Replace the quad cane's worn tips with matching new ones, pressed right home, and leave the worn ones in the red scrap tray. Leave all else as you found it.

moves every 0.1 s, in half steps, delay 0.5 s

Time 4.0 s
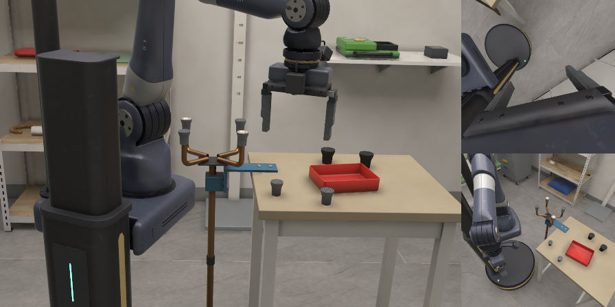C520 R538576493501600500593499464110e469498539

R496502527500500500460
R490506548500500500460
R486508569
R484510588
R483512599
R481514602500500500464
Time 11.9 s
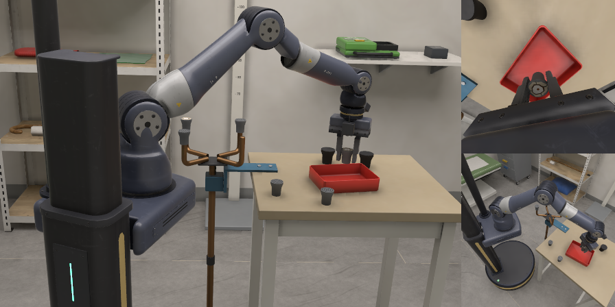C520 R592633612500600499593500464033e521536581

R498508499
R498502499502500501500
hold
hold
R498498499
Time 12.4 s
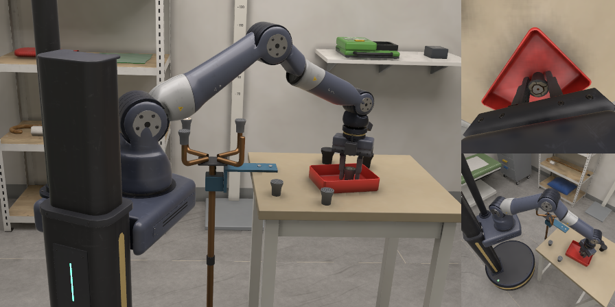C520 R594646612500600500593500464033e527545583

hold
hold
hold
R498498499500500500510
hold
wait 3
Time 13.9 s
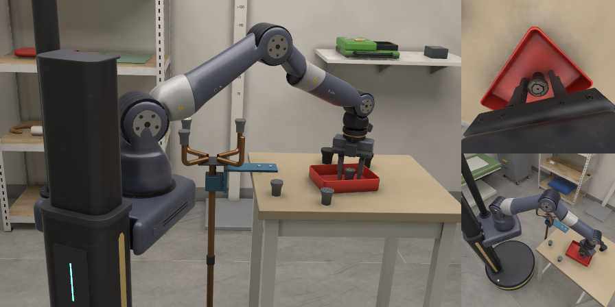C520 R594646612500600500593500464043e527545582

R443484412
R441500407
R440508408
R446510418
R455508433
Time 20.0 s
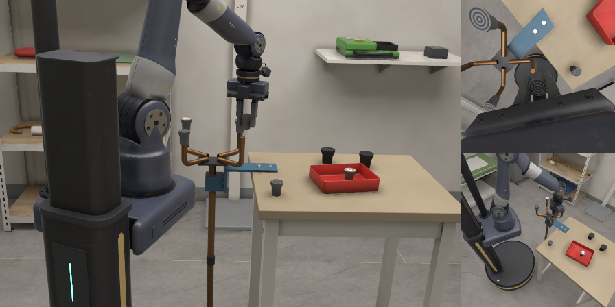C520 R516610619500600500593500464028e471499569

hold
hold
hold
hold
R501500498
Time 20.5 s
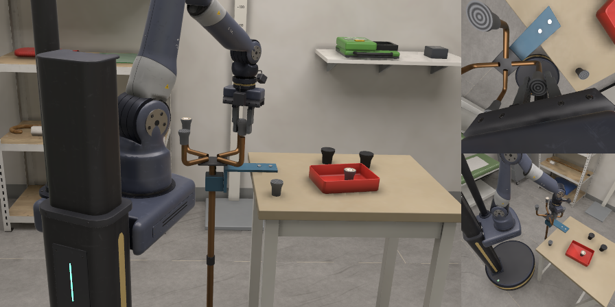C520 R515614621500600500593500464031e472501573

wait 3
R501500498
R500502496
R500506496
R501506498
R501506498
R500506500
R498508499
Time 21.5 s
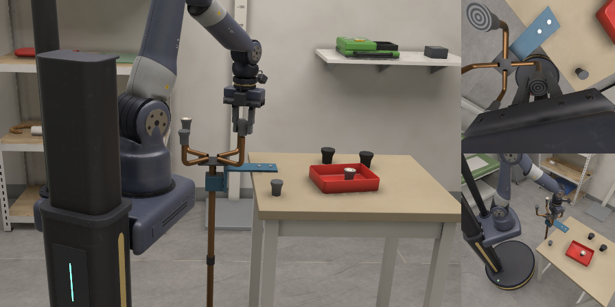C520 R515615620500600500593500464033e473501573

R498508499
R501510498
R501510498
R499510497
R498510499
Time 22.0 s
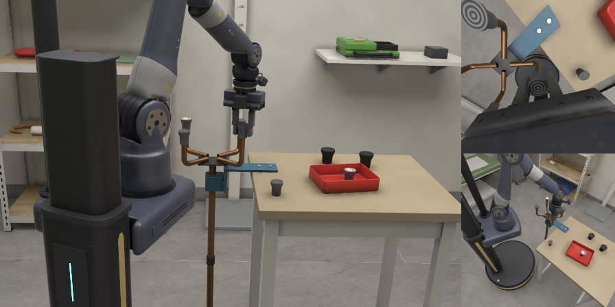C520 R515617620500600500593500464033e473501574

R500512500
R500512500
R501510498
R501510498
R501510498
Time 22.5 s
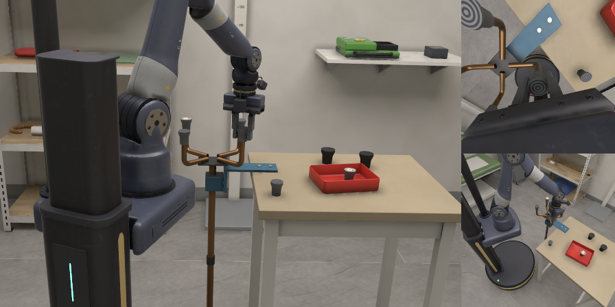C520 R515620620500600500593500464033e475502575

R500512500
R498518499
R501520498
R500500500
hold
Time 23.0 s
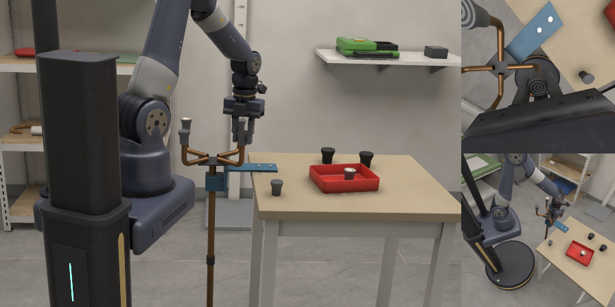C520 R515622620500600500593500464033e476503576

hold
hold
hold
hold
R501496498
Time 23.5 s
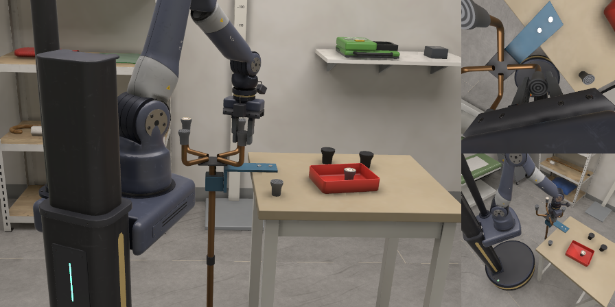C520 R515622620500600500593500464033e476503577

R501494498
hold
hold
R501498498
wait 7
R501500498500500500513
hold
hold
hold
R498496499500500500513
R498484499
R498468499
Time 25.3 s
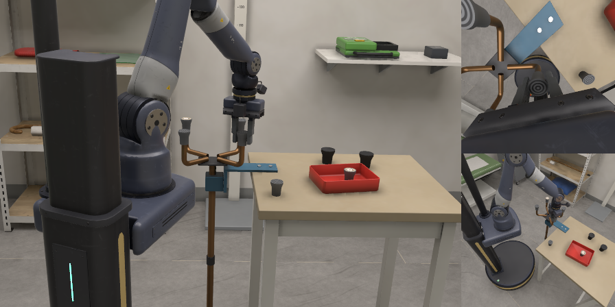C520 R515622620500600500593500464042e476503577

R496448503
R487438509
R466440524
R445452540
R426470551
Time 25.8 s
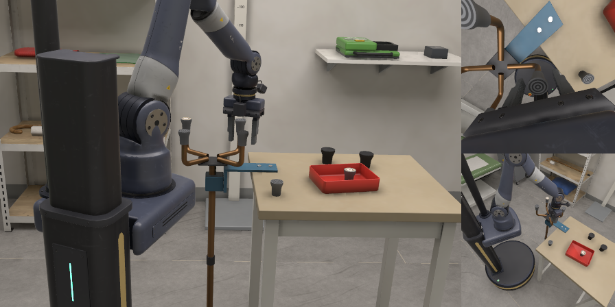C520 R515621620500600500593500464059e475502576

R418488558
R417496560
R416500559
R416502559
R416508559
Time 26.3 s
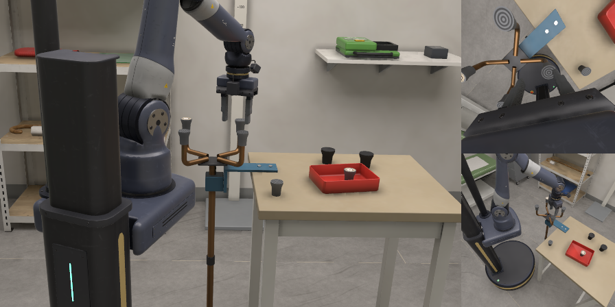C520 R506606627500600500593500464059e465499570

R425520553
R441534543
R463550526
R483558512
R496554503
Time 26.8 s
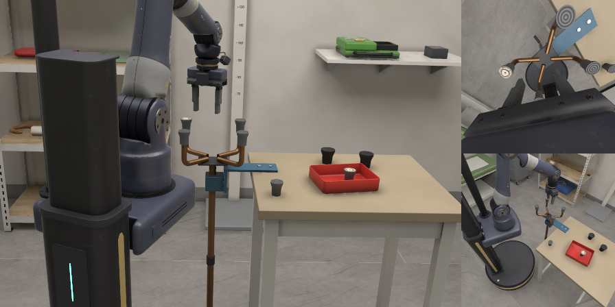C520 R482605643500600500593500464059e460500577

R498546499
R499532497
R501518498
hold
hold
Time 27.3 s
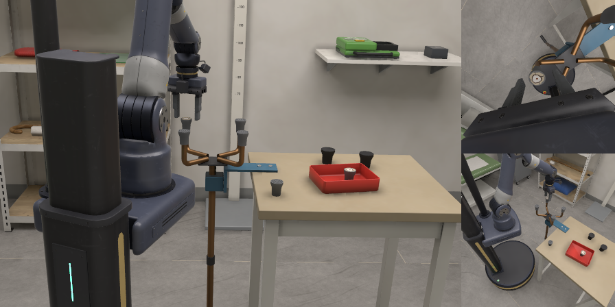C520 R471617651500600500593500464059e459504589

R501498498501500498489
hold
R498500499500500500500
hold
R498500499500500500476
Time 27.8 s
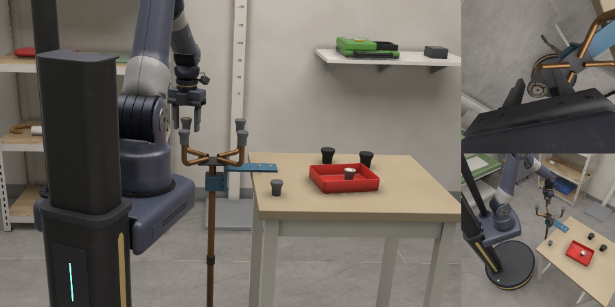C520 R471623651500600500593500464059e460506592

R501498498
hold
hold
hold
hold
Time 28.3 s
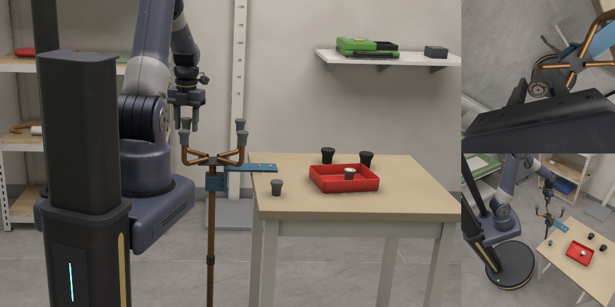C520 R470623651500600500593500464044e460506592

R498494499
R498486499
R500468500
R501450498
R509444495
R523438489500504500500
R548444479500508500500
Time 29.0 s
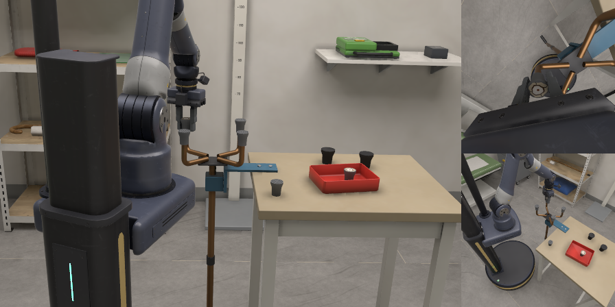C520 R470623651500600500593500464033e460506591

R577460471500512500500
R593478465500512500500
R602492461500512500500
R602500459498512499500
R604502460498514499500
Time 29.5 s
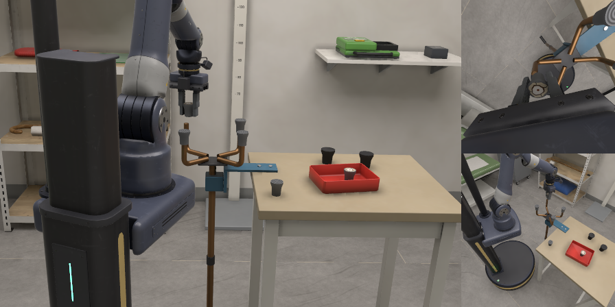C520 R476608649500600500592500461033e460501581

R604504460498514499500
R602504461500512500500
R602504461501512498500
R604506460499512497500
R604512460498512499500
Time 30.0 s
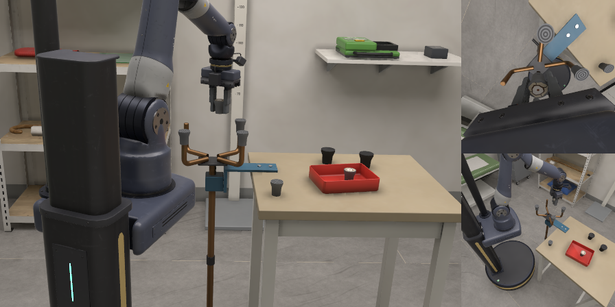C520 R503605639500600500587500451033e468501577

R601518462500512500500
R599522461501512498500
R599528461499512497500
R596534462498514499500
R595542464500514500500
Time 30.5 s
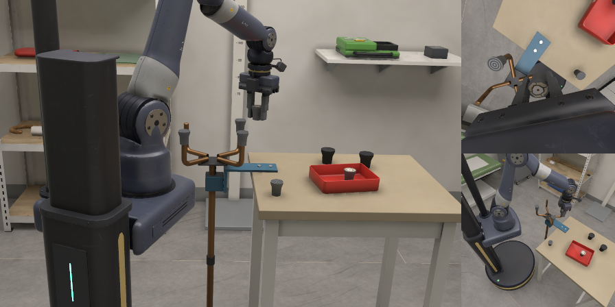C520 R531607629499600500581500441033e480504578

R593546465501512498500
R590548466501512498500
R585554468501512498500
R577562471501512498500
R561570476499510497500
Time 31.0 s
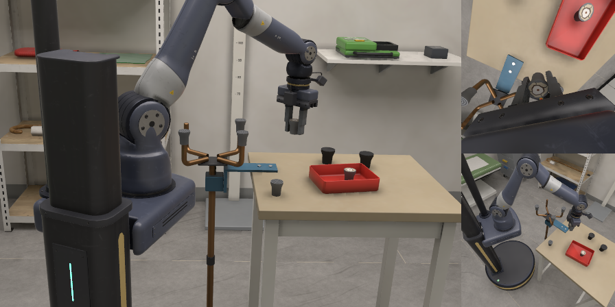C520 R558616618499600500573501431033e498513579

R536572486499508497500
R514566494500506500500
R504556497
R500542500
R498528499
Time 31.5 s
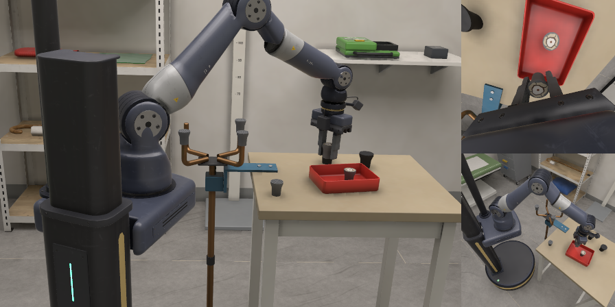C520 R578630611499600500566501424033e512525579

R498516499
hold
hold
hold
hold
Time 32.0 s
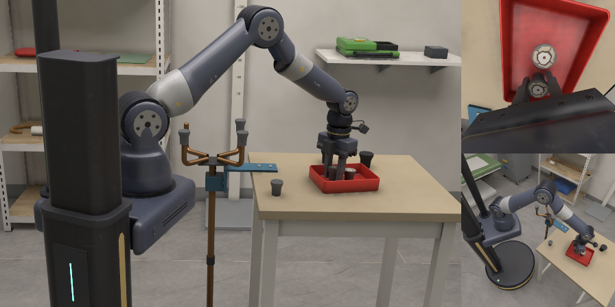C520 R582645610499600500563500422033e521535581

hold
R496496500
hold
R498498499
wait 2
R498498499501500498510
hold
